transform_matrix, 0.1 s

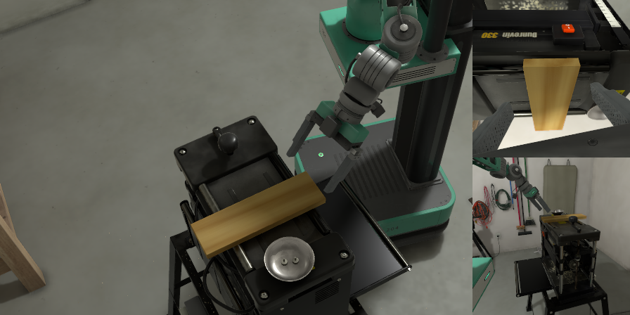R 394 536 1109, 57 21 -79, -44 90 -8, 110. Camera 621 1316 2204, -5 -62 -79, -97 21 -10
matrix: -0.691 -0.437 0.575 0.394 -0.394 0.895 0.207 0.536 -0.606 -0.083 -0.791 1.109; gripper: 0.110

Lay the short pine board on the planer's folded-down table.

matrix: -0.751 -0.323 0.576 0.449 -0.278 0.946 0.168 0.553 -0.599 -0.034 -0.800 1.115
